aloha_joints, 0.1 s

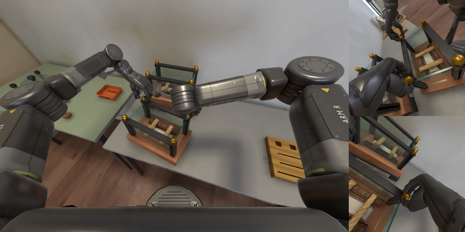R joints 95 21 -102 117 57 -99 121, 420 -56 214, 0 0 -100, 90 -43 0, 17, tips 14 32 124, 22 62 126, 4 65 125, -13 58 121, -27 60 109. L joints 82 31 -81 58 119 -86 -83, 535 165 216, -1 -1 -100, 31 95 -1, 31, tips 15 -24 124, 21 -70 125, 4 -70 126, -13 -70 121, -28 -72 109. Torso joints 366. Base. Head 0 51. Camera 71 2 651, 62 0 -79, 0 -100 0
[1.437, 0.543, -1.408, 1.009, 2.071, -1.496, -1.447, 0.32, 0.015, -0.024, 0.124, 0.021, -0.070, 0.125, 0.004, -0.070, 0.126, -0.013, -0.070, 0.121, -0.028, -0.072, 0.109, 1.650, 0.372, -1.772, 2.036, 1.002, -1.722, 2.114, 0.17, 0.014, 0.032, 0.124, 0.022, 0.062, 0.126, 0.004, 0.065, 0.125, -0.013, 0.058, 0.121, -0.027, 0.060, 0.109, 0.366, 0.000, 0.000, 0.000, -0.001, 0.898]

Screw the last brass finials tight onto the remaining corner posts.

[1.428, 0.635, -1.409, 1.178, 2.014, -1.313, -1.158, 0.32, 0.016, -0.024, 0.124, 0.021, -0.070, 0.125, 0.004, -0.070, 0.126, -0.012, -0.071, 0.121, -0.028, -0.072, 0.109, 1.653, 0.373, -1.770, 2.037, 1.007, -1.725, 2.113, 0.02, 0.017, 0.038, 0.122, 0.021, 0.058, 0.125, 0.004, 0.062, 0.124, -0.013, 0.058, 0.121, -0.027, 0.060, 0.109, 0.366, 0.000, 0.000, 0.000, 0.000, 0.897]
